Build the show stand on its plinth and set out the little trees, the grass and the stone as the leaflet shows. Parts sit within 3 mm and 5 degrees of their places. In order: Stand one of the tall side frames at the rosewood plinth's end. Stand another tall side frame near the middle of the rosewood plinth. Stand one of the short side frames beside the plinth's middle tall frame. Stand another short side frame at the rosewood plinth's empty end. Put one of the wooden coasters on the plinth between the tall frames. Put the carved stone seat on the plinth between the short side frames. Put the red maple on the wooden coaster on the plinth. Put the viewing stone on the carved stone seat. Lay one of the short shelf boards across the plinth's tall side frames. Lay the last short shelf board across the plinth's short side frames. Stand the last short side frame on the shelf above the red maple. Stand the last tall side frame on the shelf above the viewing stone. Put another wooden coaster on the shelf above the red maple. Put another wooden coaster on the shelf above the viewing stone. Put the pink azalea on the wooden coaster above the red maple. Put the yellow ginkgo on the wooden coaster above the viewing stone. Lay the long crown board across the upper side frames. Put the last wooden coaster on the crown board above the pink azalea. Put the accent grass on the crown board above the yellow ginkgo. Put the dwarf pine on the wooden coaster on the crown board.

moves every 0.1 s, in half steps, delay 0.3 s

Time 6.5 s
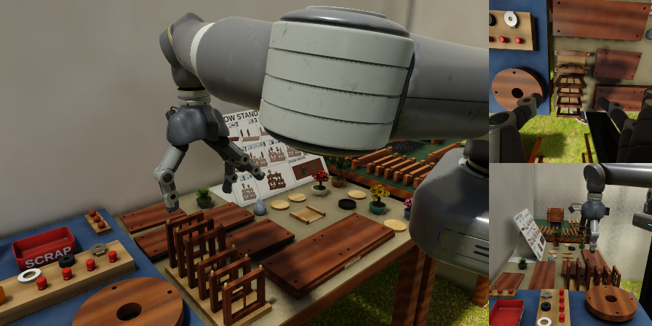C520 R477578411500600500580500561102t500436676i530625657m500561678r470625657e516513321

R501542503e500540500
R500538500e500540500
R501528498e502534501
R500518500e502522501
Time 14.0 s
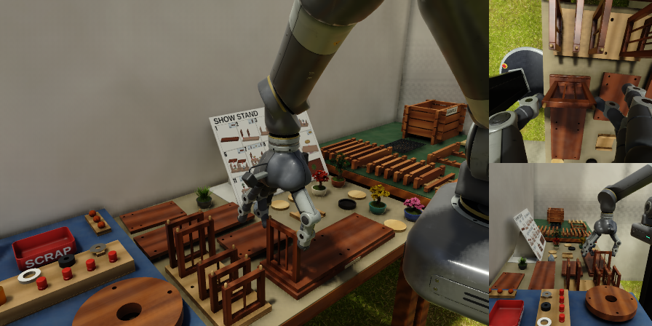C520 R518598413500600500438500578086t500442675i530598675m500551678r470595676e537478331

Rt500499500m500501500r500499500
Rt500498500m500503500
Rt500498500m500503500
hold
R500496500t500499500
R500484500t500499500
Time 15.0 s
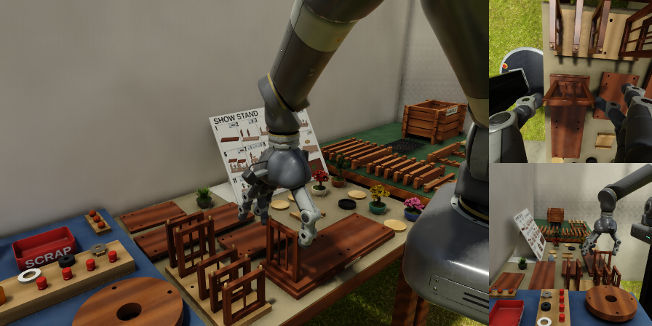C520 R518595413500600500438501578092t500439676i530599675m500555678r470595676e539477330

R449470506498454499500t500498500i500520487m500507500r500520489e511474529
R440486509498446499500t500499500i500517487r500519487e500480538
R438490509500444500500i500511491r500513490
R440492509502442501500i500507494r500509493
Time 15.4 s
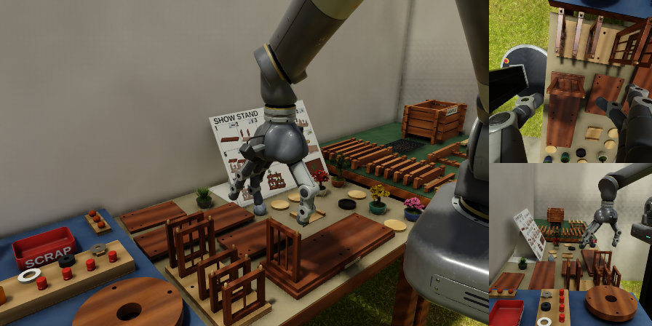C520 R512584414500600499424500565100t500437676i530611668m500560678r470609668e545471332

R440496509500442500500t500500499i500505496r500506495
R438498509499444502500t500500499
R440500509499444502500t500499500r500501499e483500532
R441502507501444503500e480506529
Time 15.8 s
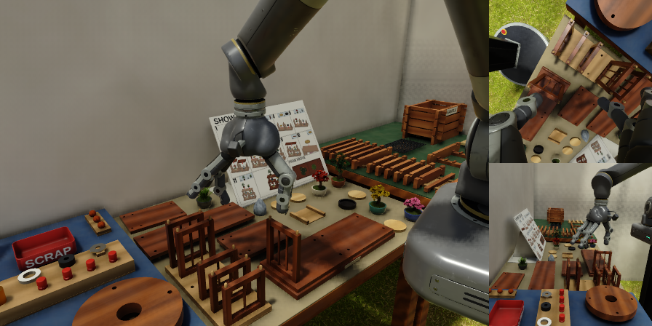C520 R498582416501600499403501526102t500436676i530624658m500562678r470623658e544468341

R439508507501444503500e478506533
R440512509499444502500e474510533
R442514510499444502500
R445512507499450502500
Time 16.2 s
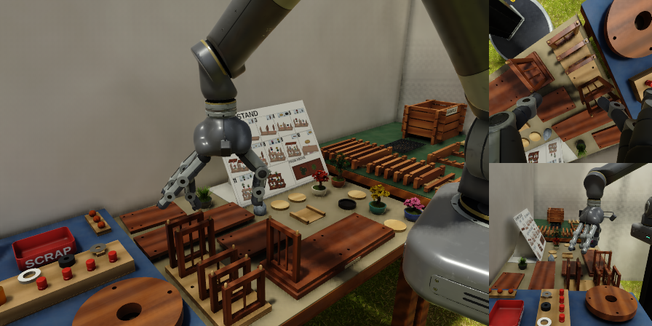C520 R485583417501600500402501482103t500435676i530624657m500562678r470625657e539468349

R454510506501458503500
R469514504501470503500
R482520504499482502500
R491520501499492502500
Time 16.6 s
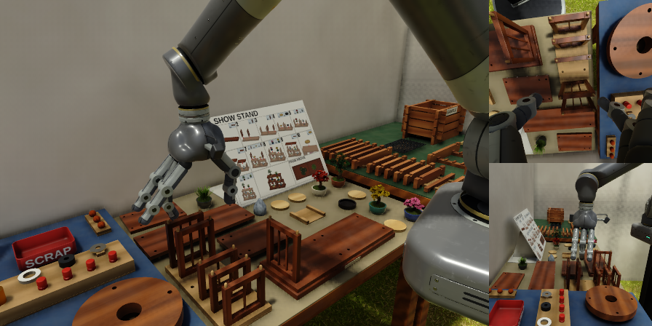C520 R473586419501600500416500446103t500435676i530624657m500562678r470625657e533471356

R497514501
R502508501
R502504501
hold
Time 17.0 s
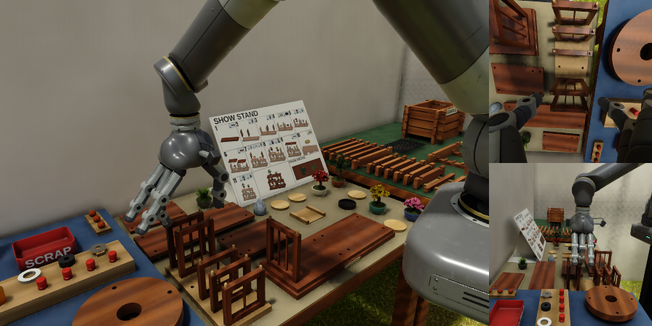C520 R470590420500600499421500439103t500435676i530624657m500562678r470625657e531473358

hold
R500514500e492510493
R500528500
R498538499
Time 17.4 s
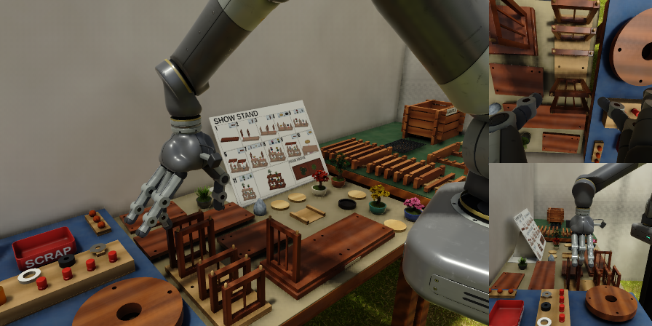C520 R470590420500600500421500439103t500435676i530624657m500562678r470625657e531473358

R500538500
R500530500502500501500
R500518500
R501508498
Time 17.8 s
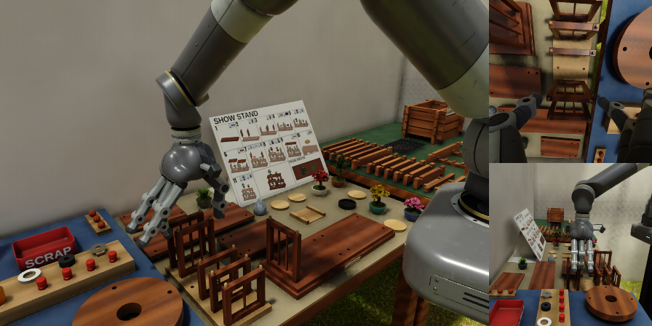C520 R470598419500600499420500439103t500435676i530624657m500562678r470625657e527477358

hold
hold
hold
Rt500509500m500491500
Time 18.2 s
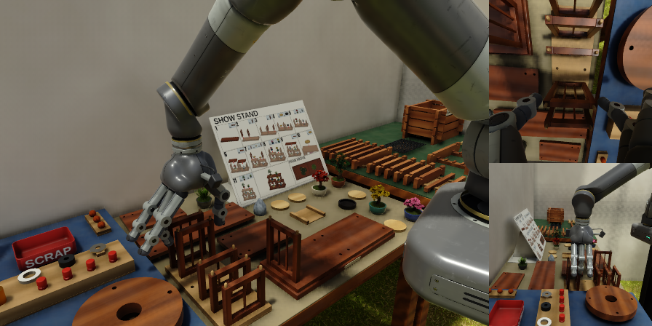C520 R470600419500600500421500439103t500435676i530624657m500562678r470625657e526478358

Rt500504500m500495500
Rt500512500i500496503m500483500r500495504
Rt500504500i500500499m500495500r500501500
Rt500501500i500500499m500493500r500500501
Rt500511500i500497503m500479498r500497503
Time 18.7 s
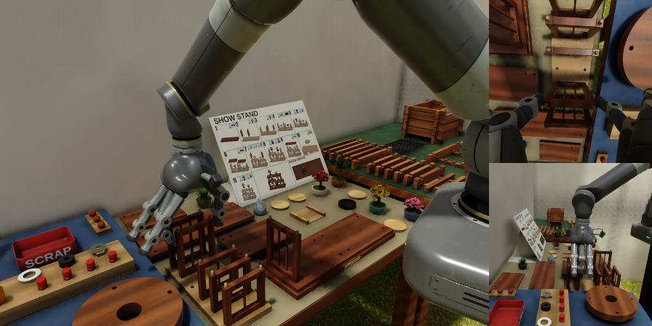C520 R470600419500600500421500439091t500441676i530624658m500555678r470624658e526478357

Rt500522499m500464494r500493506
Rt500525498i500492506m500463493r500491508
Rt500526497i500492506r500492506
R502498501t500522498i500492506m500468494r500494504
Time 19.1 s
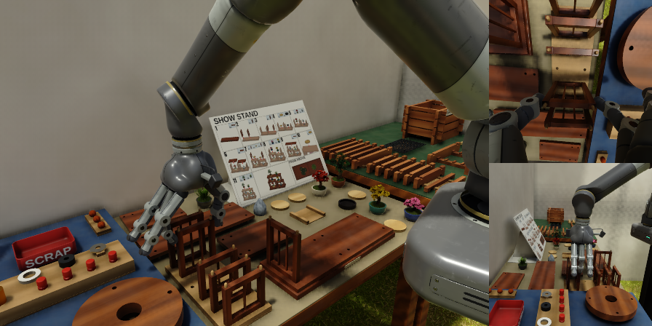C520 R470600419500600500421500439086t500441676i530621660m500551678r470620662e526478357

R500490500t500520498i500492505m500471495r500495504
R500478500t500518499i500492505m500474496r500493504
R504462501500504500500t500516499i500492505m500476496r500493504
R511446504500508500500i500492505m500477497r500495503e523478493
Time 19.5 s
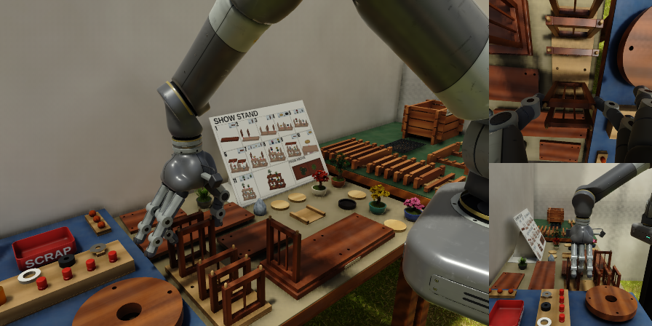C520 R470599419500600500421500439086t500442676i530612667m500551678r470611668e527478357

R529430508500516500500t500515499i500492505m500478497r500495503e535468489
R551420511499528497500i500492504r500495503e548458489
R565412513498536499500i500494503r500496502e558452490
R571408515498540499500i500496502
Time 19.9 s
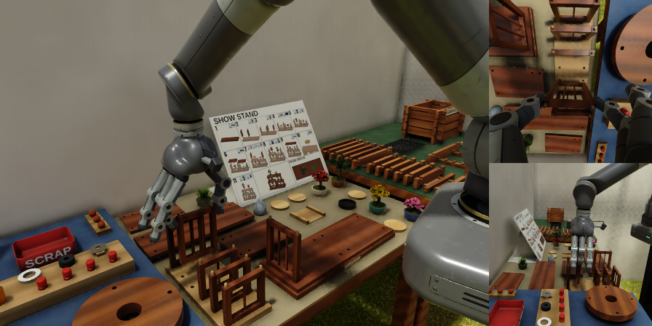C520 R473588420499600501417500445086t500442676i530602673m500551678r470604672e533472356

R573408516499542497500
R572408518499542497500t500514499i500498501r500498501e566462491
R580428518501546498500
R592462520499552496500
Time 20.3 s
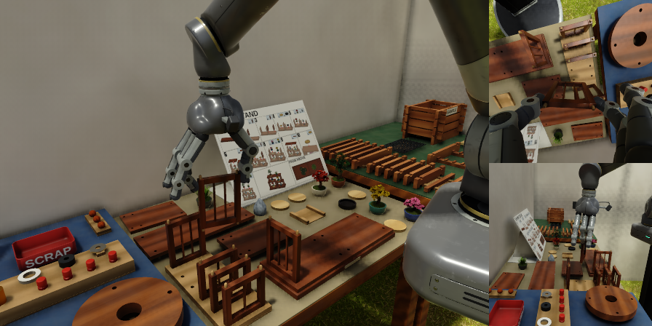C520 R488568423499600500404499471086t500442676i530596676m500551678r470600675e548461354

R600498523499556496500t500521498i500500499m500468494r500499500e527490482
R600528523499558497500t500527497m500460491e506502477
R599546520499558497500t500528497m500459491r500499500e488510479
R598558522501556498500r500498501e475516485
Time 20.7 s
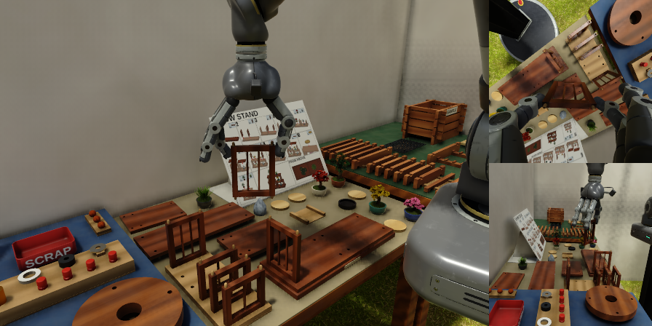C520 R508559428499600500400499510086t500442676i530595676m500551678r470598675e560455351

R598562522501556498500i500500501r500497501
R599562520501556498500
R592560520501552498500
R580558518501544498500
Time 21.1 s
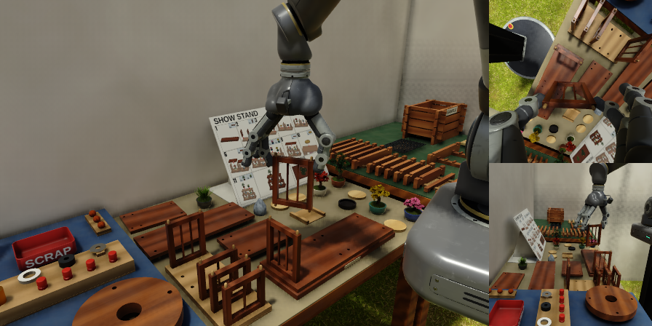C520 R530571433499600500414500551085t500443676i530595675m500551678r470596676e556458348

R557554513501532498500
R528548505500516500500
R508538503e477510518
R502524501503500499500e483510507
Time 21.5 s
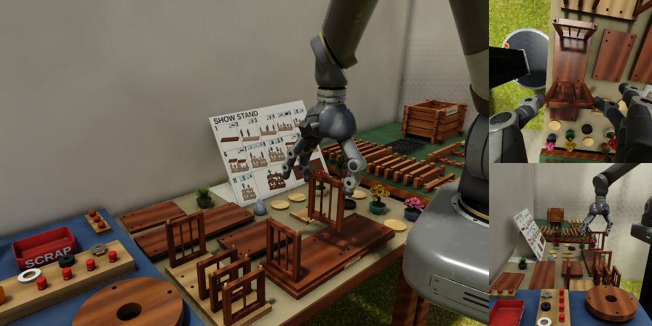C520 R547584436500600499436501577085t500443676i530595676m500551678r470594676e548460355

R500512500e493504502
R500506500e497502503
R500504500e497502501
hold
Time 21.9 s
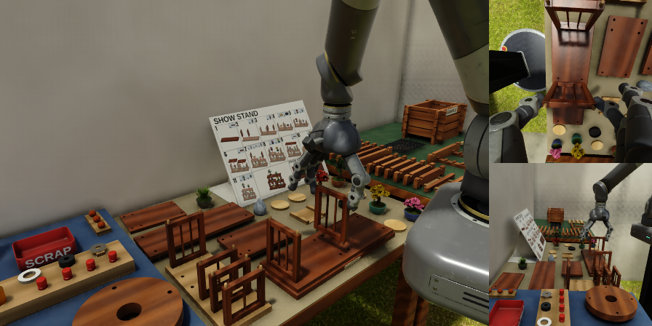C520 R548590437500600500438500578085t500442676i530595677m500551678r470594676e545462358

hold
R500500500
hold
hold
hold
